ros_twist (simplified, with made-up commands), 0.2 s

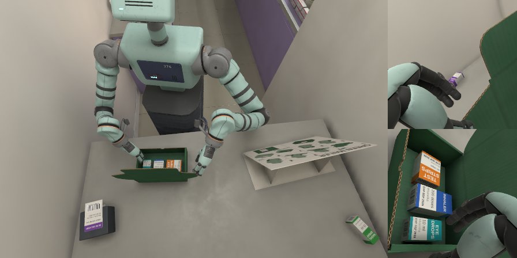R 428 -89 923, 7 -15 -99, 48 87 -10, 43, tips 13 13 105, 18 69 106, 3 68 106. L 463 204 1042, 18 -36 -92, -98 0 -19, 30, tips 13 -18 105, 18 -60 105, 3 -61 105. Base. Camera 627 245 1713, -42 -10 -90, -15 99 -4

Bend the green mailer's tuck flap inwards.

right_twist: {linear: {x: -0.004, y: -0.024, z: -0.012}, angular: {x: 0.32, y: 0.17, z: 1.65}}
right_gripper: {position: 0.033}
right_thumb: {thumb_x: 0.000, thumb_y: -0.005, thumb_z: 0.000}
right_index: {index_x: 0.000, index_y: 0.004, index_z: 0.001}
right_middle: {middle_x: 0.000, middle_y: -0.002, middle_z: 0.001}
left_twist: {linear: {x: 0.078, y: -0.119, z: 0.166}, angular: {x: -0.70, y: 0.10, z: 0.26}}
left_gripper: {position: 0.029}
left_thumb: {thumb_x: 0.000, thumb_y: 0.000, thumb_z: 0.000}
left_index: {index_x: 0.000, index_y: 0.000, index_z: 0.000}
left_middle: {middle_x: 0.000, middle_y: 0.000, middle_z: 0.000}
cmd_vel: {linear: {x: 0.000, y: 0.000}, angular: {z: 0.00}}
